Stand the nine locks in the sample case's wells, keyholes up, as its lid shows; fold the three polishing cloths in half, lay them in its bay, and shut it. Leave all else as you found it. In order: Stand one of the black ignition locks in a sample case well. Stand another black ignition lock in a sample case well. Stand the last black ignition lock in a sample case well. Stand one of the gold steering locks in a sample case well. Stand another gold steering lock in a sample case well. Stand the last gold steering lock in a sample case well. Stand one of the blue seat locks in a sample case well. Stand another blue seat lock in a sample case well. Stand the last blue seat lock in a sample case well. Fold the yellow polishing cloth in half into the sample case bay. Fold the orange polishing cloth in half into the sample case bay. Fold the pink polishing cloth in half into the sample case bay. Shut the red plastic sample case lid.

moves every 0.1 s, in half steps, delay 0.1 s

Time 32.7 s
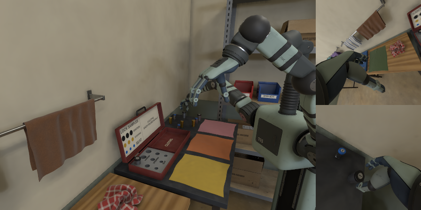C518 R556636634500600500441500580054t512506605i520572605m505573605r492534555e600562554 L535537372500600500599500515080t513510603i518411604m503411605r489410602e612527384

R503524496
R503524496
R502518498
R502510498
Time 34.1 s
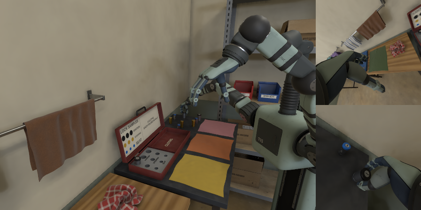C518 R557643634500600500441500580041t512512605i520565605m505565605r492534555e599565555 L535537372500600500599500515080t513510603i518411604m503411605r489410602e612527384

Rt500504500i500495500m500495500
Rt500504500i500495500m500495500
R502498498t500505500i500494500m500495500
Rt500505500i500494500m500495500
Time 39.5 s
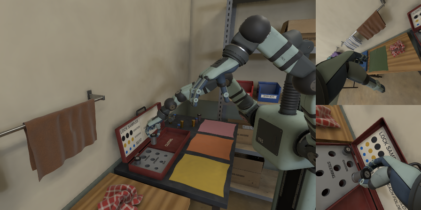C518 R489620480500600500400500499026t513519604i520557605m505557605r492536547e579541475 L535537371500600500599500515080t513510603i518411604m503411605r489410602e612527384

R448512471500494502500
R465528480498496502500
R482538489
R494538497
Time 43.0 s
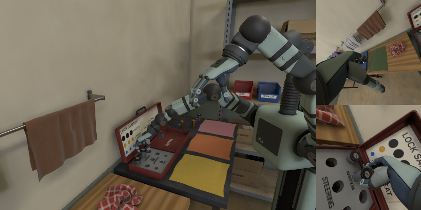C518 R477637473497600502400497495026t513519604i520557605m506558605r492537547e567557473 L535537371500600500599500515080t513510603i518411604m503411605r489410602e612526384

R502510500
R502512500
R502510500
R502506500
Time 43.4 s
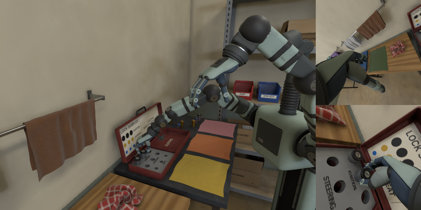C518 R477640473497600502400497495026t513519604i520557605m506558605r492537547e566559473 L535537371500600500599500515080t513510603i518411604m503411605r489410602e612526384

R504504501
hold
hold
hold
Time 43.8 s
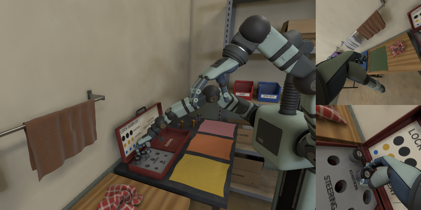C518 R477641473497600502400497495026t513519604i520557605m506558605r492537547e566559473 L535537371500600500599500515080t513510603i518411604m503411605r489410602e612526384

R502498500
Rt501507499i499496499m500496499
Rt500501500i500499500m500499500
Rt500499500i500501500m500501500
Ri500501500
Rt500499500i500501500m500501500
Ri500501500m500501500
Rt500495500i500505500m500506500
Rt500493500i500510500m500510500r500499504
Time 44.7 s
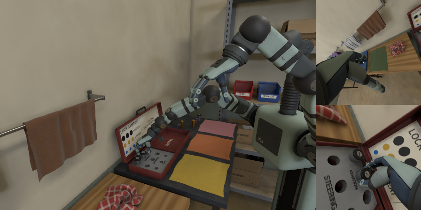C518 R477641473497600502400497495030t512516605i521559606m506559606r492537547e566559473 L535537371500600500599500515080t513510603i518411604m503411605r489410602e612526384

Rt500491500i499511500m500511500
Rt500495500m500507500r500499504
Rr500499504
Rr500499504
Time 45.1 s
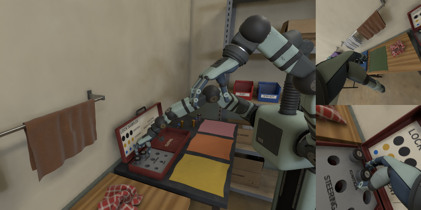C518 R477641473497600502400497495049t512508605i520570606m506570606r492535550e566559473 L535537371500600500599500515080t513510603i518411604m503411605r489410602e612526384

Rr500499504
hold
hold
R502490500t500498500i500502500m499503499
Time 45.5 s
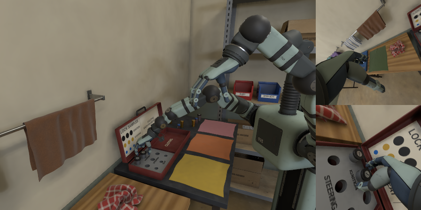C518 R477641473497600502400497495050t512508605i520571606m506570606r492534555e566559473 L535537371500600500599500515080t513510603i518411604m503411605r489410602e612526384

R502480500
R504466501m500502500
R506454501
R517444507
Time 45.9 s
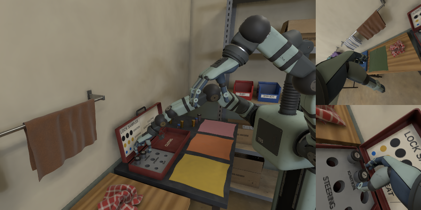C518 R477637473497600502400497495053t512507605i520572606m505573605r492534555e567557473 L534537371500600500599500515080t513510603i518411604m503411605r489410602e612526384

R533442518498504498500
R555458534498506498500e537452496
R575478547498508498500
R579488560499508496500
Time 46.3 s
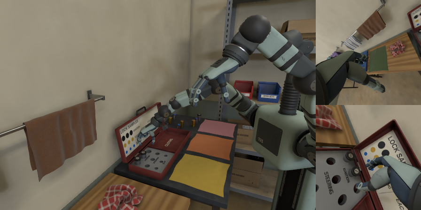C518 R484626477498600501400498497054t512506605i520572606m505573605r492534555e574547473 L535537371500600500599500515080t513510603i518411604m503411605r489410602e612526384

R574492568499506496500
R567496572498514498500
R560498575500520500500
R557500579500522500500
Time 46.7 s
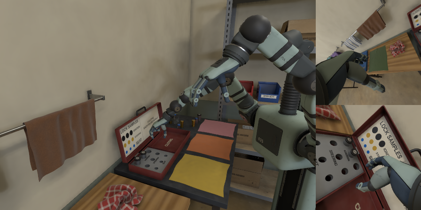C518 R500625491500600500400500505054t512506605i520572606m505573605r492534555e582538476 L535537371500600500599500515080t513510603i518411604m503411605r489410602e612527384

R555500581500518498500
R557500583500518498500
R557500583500518500500
R557500583500516500500
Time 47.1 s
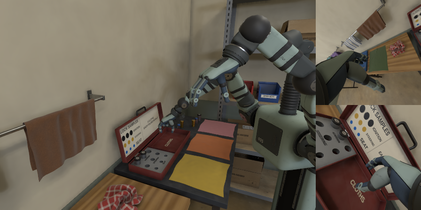C518 R513625509500600500402500520054t512506605i520572606m505573605r492534555e587533481 L535537371500600500599500515080t513510603i518411604m503411605r489410602e612527384

R557500583500516500500
R555500581500518500500e509492530
R555500581502518500500
R555500581502516500500
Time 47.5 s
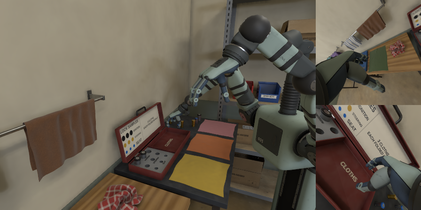C518 R525626527500600500406500533054t512506605i520572606m505573605r492534555e590530489 L535537372500600500599500515080t513510603i518411604m503411605r489410602e612527384

R557500583500518500500
R557500581500518500500
R555500581500516500500
R555500581500516498500e497506532
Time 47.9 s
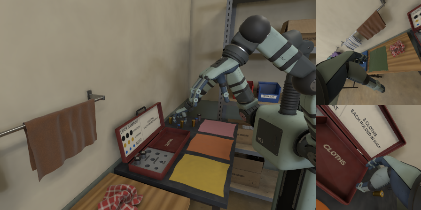C518 R537626545500600500411500545054t512506605i520572606m505573605r492534555e594528499 L535537372500600500599500515080t513510603i518411604m503411605r489410602e612527384

R557500583500518498500e487510526
R555500581502518500500e485514528
R555500581502516502500e494512537
R557500581500516500500e502510545
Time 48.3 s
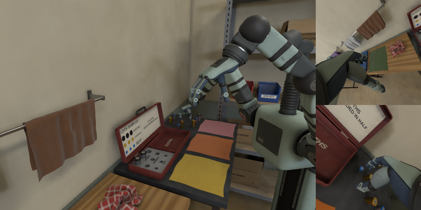C518 R550626564500600500417500556054t512506605i520572606m505573605r492534555e593529507 L535537372500600500599500515080t513510603i518411604m503411605r489410602e612527384

R557498581500518500500e494516544
R555498581500518500500e494518544
R555500581500518500500
R557500581500518500500
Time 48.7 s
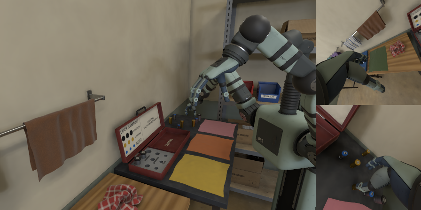C518 R562627582500600500425500567054t512506605i520572606m505573605r492534555e593532517 L535537372500600500599500515080t513510603i518411604m503411605r489410602e612526384

R557500581502518500500e508522550
R557500579502516500500e498530546
R555500579500516500500
R551500572500516500500
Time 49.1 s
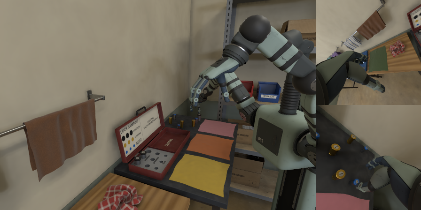C518 R574627600500600500435500576054t512506605i520572606m505573605r492534555e595537529 L535537372500600500599500515080t513510603i518411604m503411605r489410602e612527384

R544502560502516500500e508524538
R535508547502512500500e493530531
R526516535500508500500e495530530
R517524521
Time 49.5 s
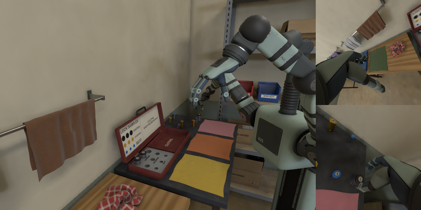C518 R584628614501600500444500583054t512506605i520572606m505573605r492534555e597543538 L535537372500600500599500515080t513510603i518411604m503411605r489410602e612527384

R510528512
R507524505
R504516499
hold
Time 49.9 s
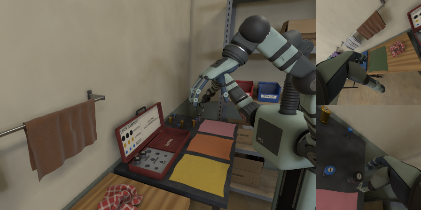C518 R586634618501600500445501584054t512506605i520572606m505573605r492534555e598547543 L535537372500600500599500515080t513510603i518411604m503411605r489410602e612527384

R500500498
hold
hold
R502502498
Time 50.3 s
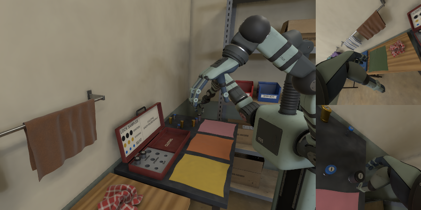C518 R586635618501600500445500584054t512506605i520572606m505573605r492534555e597548543 L535537372500600500599500515080t513510603i518411604m503411605r489410602e612527384

R502506500
R504514501
R504520501
R502524498
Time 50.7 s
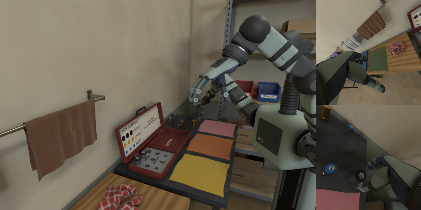C518 R586638618501600500445500584054t512506605i520572606m505573605r492534555e597549544 L535537372500600500599500515080t513510603i518411604m503411605r489410602e612527384

R500522498
R502516498
R502510498
hold
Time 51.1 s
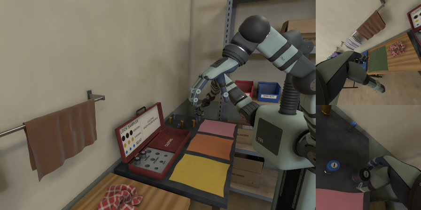C518 R586643618501600500445501583054t512506605i520572606m505573605r492534555e597551546 L535537372500600500599500515080t513510603i518411604m503411605r489410602e612527384

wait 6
Rt500503500i500497500m500496500
Rt500504500i500496500m500495500
Ri500496500m500495500
Rt500504500i500496500m500495500
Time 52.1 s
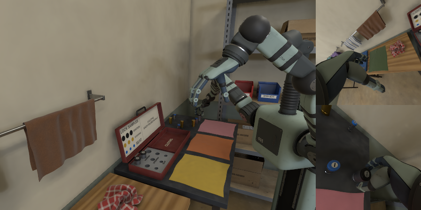C518 R586643618501600500445500583050t512508605i520570606m505570605r492534555e597552546 L535537372500600500599500515080t513510603i518411604m503411605r489410602e612527384

Rt500504500i500495500m500495500
Rt500504500i500495500m500495500
Rt500504500i500495500m500494500
Rt500504500i500494500m500495500
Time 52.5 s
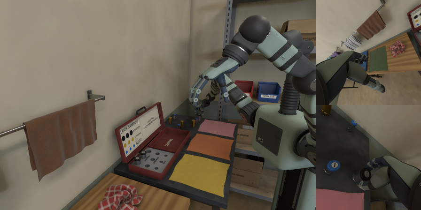C518 R586643618501600500445500583040t512512605i520565606m505564605r492534555e597552546 L535537372500600500599500515080t513510603i518411604m503411605r489410602e612527384

Rt500504500i500494500m500494500
Rt500505500i500494500m500494500
Rt500505500i500494500m500494500
Rt500502499i500498499m500499499
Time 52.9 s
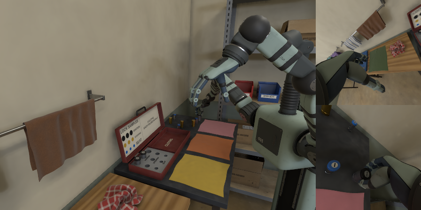C518 R586643618501600500445500583029t512516605i520559606m505558606r492534555e597552546 L535537372500600500599500515080t513510603i518411604m503411605r489410602e612527384

Rt501507499i500496499m500497499r500500499
Rt501513497i499495498m500495497r500500497
Rt501516496i499493498m500493497
hold
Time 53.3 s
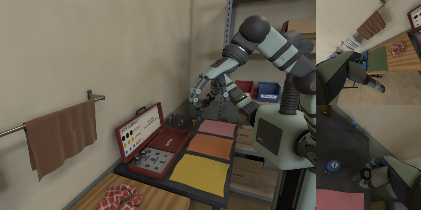C518 R586643618501600500445500584027t513518605i520557605m505557605r492534554e597552546 L535537372500600500599500515080t513510603i518411604m503411605r489410602e612527384

Rt501514497i499491498m499492498r500500498
Rr500500498
Rr500500498
hold
Ri499492498r500500498
R502492498
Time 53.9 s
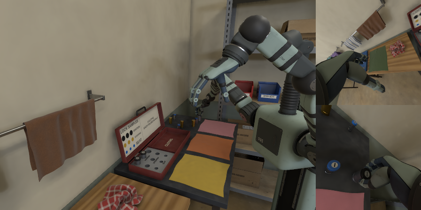C518 R586643618501600500445500584026t513518604i520557605m505556605r492534550e597552546 L535537372500600500599500515080t513510603i518411604m503411605r489410602e612527384

R502486498
R503474496r500501498
R503458496
R502442498
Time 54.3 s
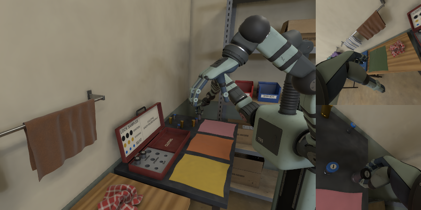C518 R586639618501600500445500584026t513518604i520557605m505556605r492535548e597550545 L535537372500600500599500515080t513510603i518411604m503411605r489410602e612527384

R502430498
R493432485500496500500r500501499
R477446459500492500500
R460466438500488500500
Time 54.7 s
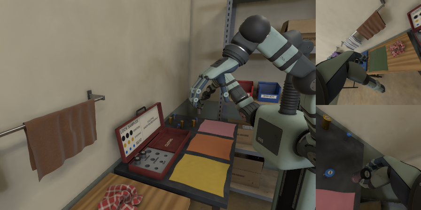C518 R585626616500600500443500582026t513518604i520557605m505556605r492536547e598544539 L535537372500600500599500515080t513510603i518411604m503411605r489410602e612527384

R450482424500484500500
R447492420500482500500
R447496418500482500500
R447496420500484500500
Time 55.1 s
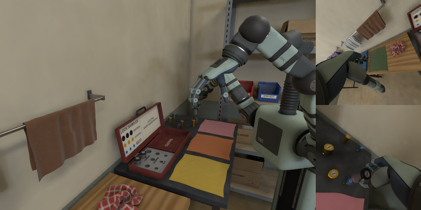C518 R573622599501600500434500575026t513518604i520557605m505556605r492536547e592538527 L534537372500600500599500515080t513510603i518411604m503411605r489410602e612527384

R447496420498484500500
R447496418498482500500
R447496420500482500500
R447494420500484502500
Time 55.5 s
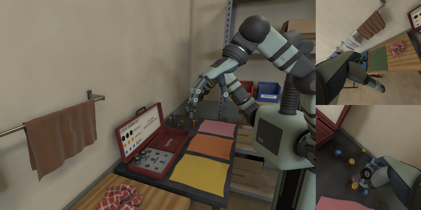C518 R561622582501600500425501566026t513518604i520557605m505556605r492536547e587535514 L535537372500600500599500515080t513510603i518411604m503411605r489410602e612527384

R449494418500484502500
R447496418500482500500
R447496420500482500500e482508438
R447496420498484500500
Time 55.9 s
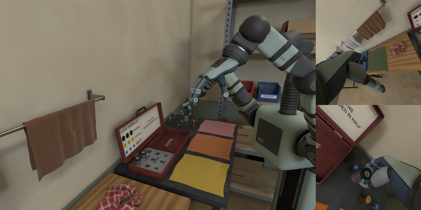C518 R548622564500600500417500555026t513518604i520557605m505556605r492536547e584534500 L535537372500600500599500515080t513510603i518411604m503411605r489410602e612527384

R447494420498484500500
R449494420500484500500
R449496418500482500500
R447496418500482502500
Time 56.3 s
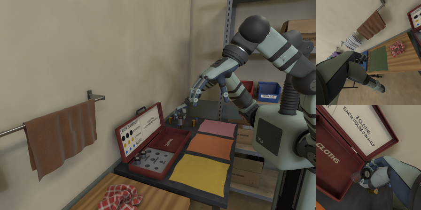C518 R536621546501600500410501544026t513518604i520557605m505556605r492536547e582536487 L535537372500600500599500515080t513510603i518411604m503411605r489410602e612527384

R447494420500484502500
R447494420500484500500
R449496422500482500500
R447496422500482500500e509496483
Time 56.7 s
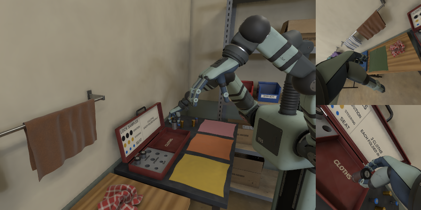C518 R523620528501600500405501532025t513518604i520557605m505556605r492536547e582538476 L535537371500600500599500515080t513510603i518411604m503411605r489410602e612527384

R447496420500484502500e518484503
R447494420500484502500e514484513
R449494422500482500500e503494509
R444494423500480502500
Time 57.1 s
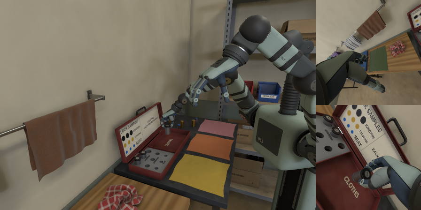C518 R511620511500600500402500519025t513518604i520557605m505556605r492536547e585536474 L535537372500600500599500515080t513510603i518411604m503411605r489410602e612527384

R444498427500482502500e482516501
R441500433500484502500e478516510
R439500445500490502500
R439500453498492502500
